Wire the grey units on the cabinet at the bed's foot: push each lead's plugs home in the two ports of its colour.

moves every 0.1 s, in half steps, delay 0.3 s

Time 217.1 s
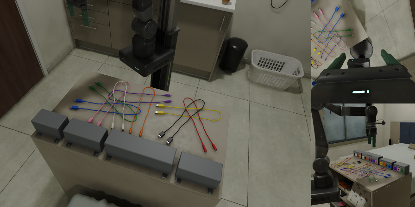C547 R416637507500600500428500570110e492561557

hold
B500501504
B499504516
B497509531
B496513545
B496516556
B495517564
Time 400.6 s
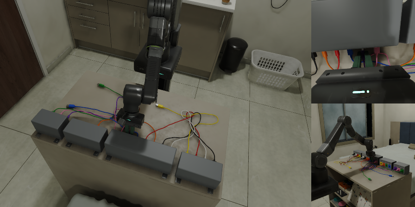C547 R484715395495598483405500530011e510597471

R496498491
R497496495
R497498495
hold
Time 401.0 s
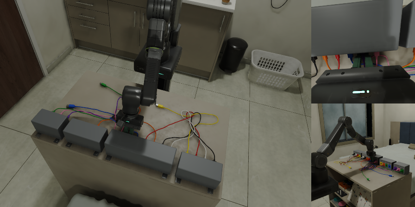C547 R483716393495599484405500530011e510598470

hold
R495498482
R491498473
R491500471
hold
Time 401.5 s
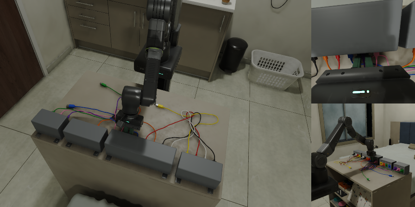C547 R483715393495599484405500530011e510599469

hold
R495500486
R499500496
R501500504
R500500500
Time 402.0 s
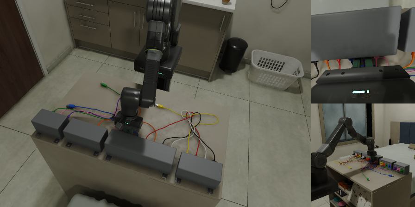C547 R482715391495599485405500530010e509601468

R499500496
R498500493
hold
hold
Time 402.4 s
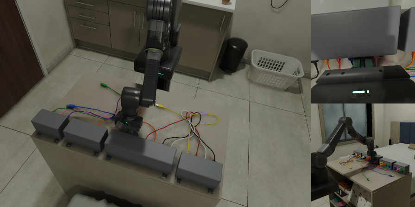C547 R482715391495598483405500530010e509599469

R499500498498500499511
R500500500
hold
hold
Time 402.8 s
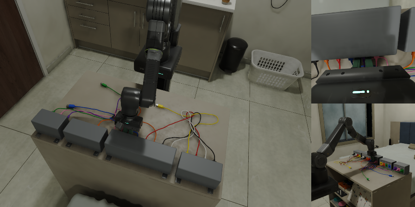C547 R482715391495599484405500530010e509600468

hold
R501498504
hold
hold
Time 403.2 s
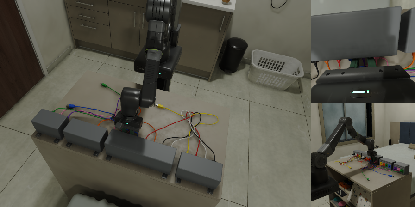C547 R482715390495599484405500530021e509600468

hold
R506476516500504500500
R514456533500508500500
R531460554499524502500
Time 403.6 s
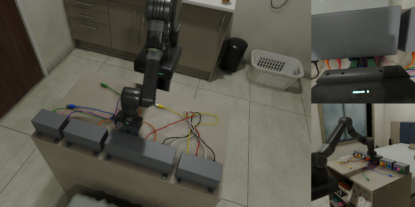C547 R482715391495598483405500530021e509599469

R547478571500544500508
R556490576500558500500
R555496573500564500500
R552500568500566500500
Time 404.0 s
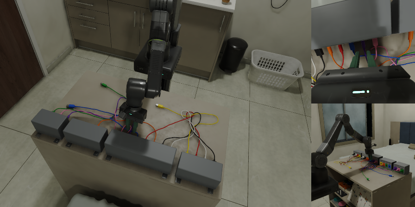C547 R487709399492598484410500543021e512592475

R548500565500566500500
R547498565501568498500
R547498565501568498500
R547500565500566500500
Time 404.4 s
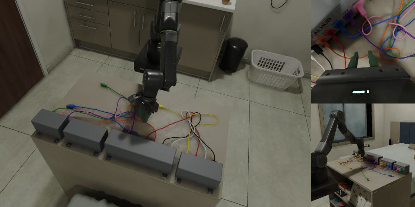C547 R499708415485598489440500580029e520585483

R550500568500566500500
R553502573501566498500
R553504573501564498500
R547508565500550500500
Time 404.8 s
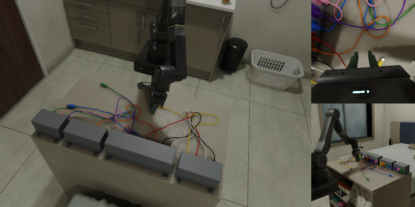C547 R509708427482598496481500598029e527581489

R538510552500534500500
R523508535501520498500
R509504519501510498500
R502502507
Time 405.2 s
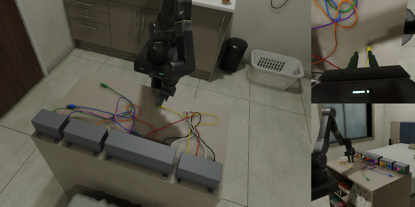C547 R521709444483598505529501596029e533578495

hold
hold
hold
hold
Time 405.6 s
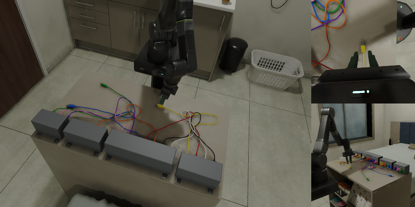C547 R523711447484599506536500593029e534577496

R495518503
R493536502
R493538502
R495532503
R495524505
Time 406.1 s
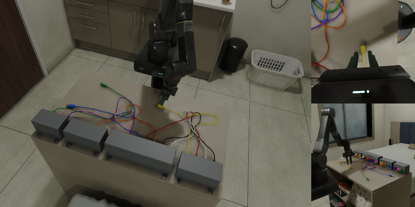C547 R523714447484599506536500593029e534578495

R495520505
R495516503
R497512503
hold
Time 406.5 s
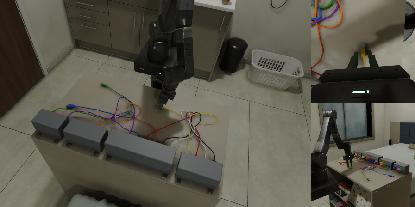C547 R522720447484599506536500593029e535582489

hold
R499498502500500500470
hold
hold
